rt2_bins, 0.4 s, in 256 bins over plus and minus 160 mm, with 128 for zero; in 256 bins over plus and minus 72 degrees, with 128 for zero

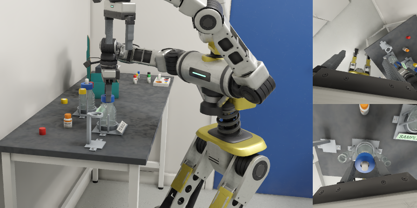R 319 -313 140, 1 0 -100, -38 -93 -1, 53. L 467 35 415, 0 0 -100, 0 -100 0, 110. Base. Camera 1062 1106 592, -55 -79 -28, -83 56 5

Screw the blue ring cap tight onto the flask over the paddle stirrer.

0 128 128 128 128 128 48 156 128 128 128 128 128 128 0 128 128 128
